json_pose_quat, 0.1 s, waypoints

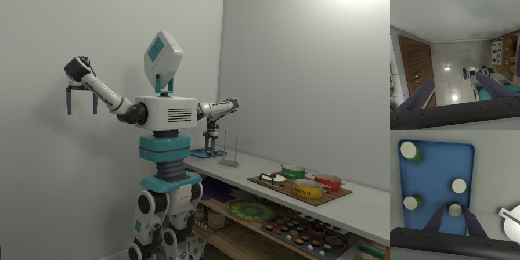R 255 -643 31, 0 0 -100, -99 13 0, 53. L 331 341 362, 0 0 -100, 0 -100 0, 128. Base. Camera -1136 1022 527, 68 -72 -15, -72 -69 6
{"right": {"position": [0.255, -0.643, 0.031], "rotation": [0.001, -0.658, 0.753, 0.000], "gripper": 0.053}, "left": {"position": [0.331, 0.341, 0.362], "rotation": [0.000, 1.000, 0.000, 0.000], "gripper": 0.128}, "base": [0.000, 0.000, 0.000]}

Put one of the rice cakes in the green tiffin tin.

{"right": {"position": [0.255, -0.643, 0.032], "rotation": [0.001, -0.661, 0.750, -0.001], "gripper": 0.035}, "base": [0.001, 0.000, 0.000]}
